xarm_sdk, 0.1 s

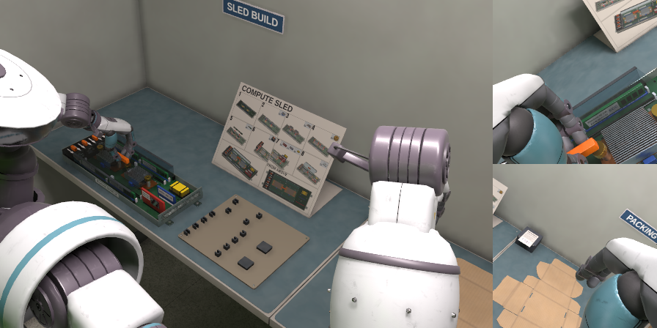R 429 -545 531, 0 0 -100, 100 0 0, 119, tips 21 -14 152, 30 130 154, 6 130 155. L 601 483 78, 4 1 -100, -100 0 -4, 11, tips 22 -42 153, 34 -74 154, 10 -73 155. Base. Camera -206 -756 1133, 60 52 -60, 67 -75 2
right.set_servo_cartesian([429.2, -545.2, 530.7, -179.9, 0.1, 90.0])
right.set_gripper_position(850)
right.move_thumb(21.3, -13.6, 151.9)
right.move_index(29.9, 129.6, 153.6)
right.move_middle(5.8, 130.3, 154.5)
left.set_servo_cartesian([600.9, 482.8, 78.1, -177.8, 0.8, -89.8])
left.set_gripper_position(76)
left.move_thumb(21.8, -42.4, 152.8)
left.move_index(34.1, -73.5, 154.2)
left.move_middle(10.1, -73.3, 154.5)
base.move(0.0, 0.0, 0.0)

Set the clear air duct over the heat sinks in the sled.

right.set_servo_cartesian([429.1, -545.1, 531.1, -179.9, 0.1, 90.0])
right.move_thumb(21.2, -13.5, 151.9)
right.move_index(30.0, 129.5, 153.6)
left.set_gripper_position(181)
left.move_thumb(21.8, -33.3, 152.8)
left.move_index(34.1, -82.5, 154.2)
left.move_middle(9.1, -83.3, 154.5)
